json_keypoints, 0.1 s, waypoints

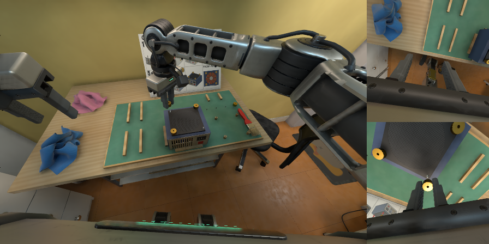R 451 74 148, 0 0 -100, -82 57 0, 19. L 281 293 260, 16 3 -99, 23 -97 0, 61. Base. Head 3 51. Camera 116 4 457, 62 3 -78, 5 -100 0
{"right": {"points": [451.0, 74.3, 267.7, 467.1, 63.2, 147.7, 435.1, 85.6, 147.7]}, "left": {"points": [261.4, 288.7, 378.2, 290.0, 253.6, 259.9, 271.2, 332.1, 259.6]}, "base": [0.0, 0.0, 0.000], "head": [0.046, 0.895]}

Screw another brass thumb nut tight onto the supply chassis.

{"right": {"points": [449.7, 72.2, 259.8, 457.9, 66.6, 139.8, 441.5, 78.1, 139.8]}, "left": {"points": [260.8, 287.2, 377.9, 290.4, 253.4, 259.6, 270.8, 331.8, 259.8]}, "base": [-0.4, 0.1, 0.000], "head": [0.032, 0.891]}
